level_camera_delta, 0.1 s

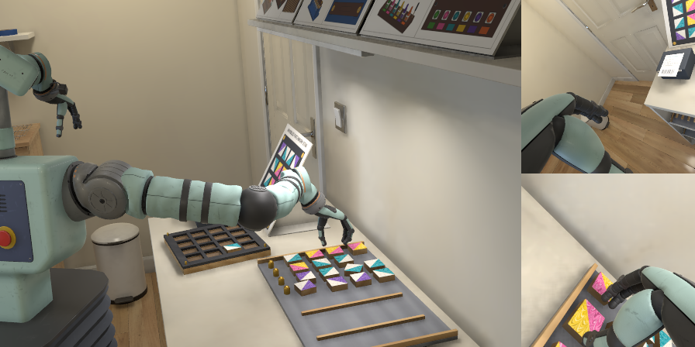R 143 664 1519, -1 100 0, 99 1 16, 41, tips 13 12 105, 18 66 106, 3 67 106. L -546 338 1645, 0 100 0, -24 -1 -97, 81, tips 13 10 103, 18 -89 104, 3 -90 105. Base. Camera 717, -2 29 96, 100 8 0

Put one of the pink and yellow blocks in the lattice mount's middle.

R499501500500501500500t500499500i500500500m500500500 L500500500 B500500500
